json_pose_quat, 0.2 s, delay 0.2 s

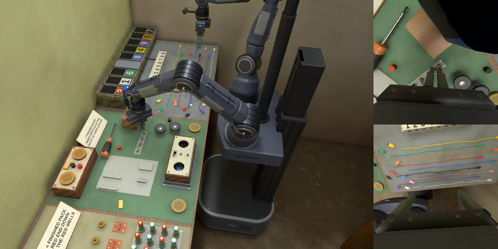R 323 -307 1092, 0 0 -100, 0 -100 0, 110. L 535 169 869, 0 0 -100, -71 -71 0, 8. Base. Camera 177 1069 1890, 10 -68 -72, -99 -17 2
{"right": {"position": [0.323, -0.307, 1.092], "rotation": [0.001, -1.000, 0.000, 0.001], "gripper": 0.110}, "left": {"position": [0.535, 0.169, 0.869], "rotation": [0.000, -0.924, 0.382, 0.000], "gripper": 0.008}, "base": [0.000, 0.000, 0.000]}

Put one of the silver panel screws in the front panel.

{"left": {"position": [0.475, 0.182, 0.914], "rotation": [0.001, -0.869, 0.494, -0.001], "gripper": 0.000}}
